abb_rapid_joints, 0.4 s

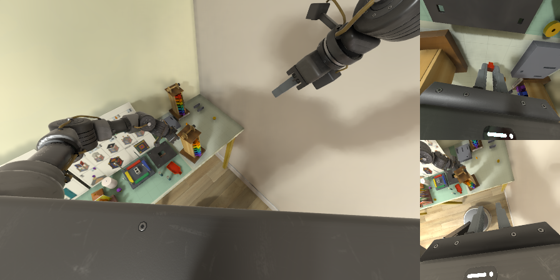R joints 128 42 -92 133 -71 15 148, 446 -174 552, 33 29 -90, 66 -75 0, 26. L joints 58 34 -93 74 -35 -19 67, 600 237 57, 36 -22 -91, 75 65 14, 14. Torso joints 917. Base. Camera 119 3 799, 53 3 -85, 5 -100 0
T_ROB_R: MoveAbsJ [128.2,42.1,-92.2,133.0,-70.6,15.5,147.5], vmax, fine, tool0;
T_ROB_R: g_MoveTo 25.8;
T_ROB_L: MoveAbsJ [58.0,34.2,-93.1,74.4,-35.3,-19.4,66.7], vmax, fine, tool0;
T_ROB_L: g_MoveTo 13.8;
Set_torso [917.0];
Set_base [0.0,0.0,0.0];

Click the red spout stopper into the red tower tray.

T_ROB_R: MoveAbsJ [128.1,42.1,-92.2,133.2,-70.5,15.3,147.6], vmax, fine, tool0;
T_ROB_L: MoveAbsJ [64.9,40.4,-103.1,86.1,-36.5,-23.0,42.6], vmax, fine, tool0;
T_ROB_L: g_MoveTo 0.0;
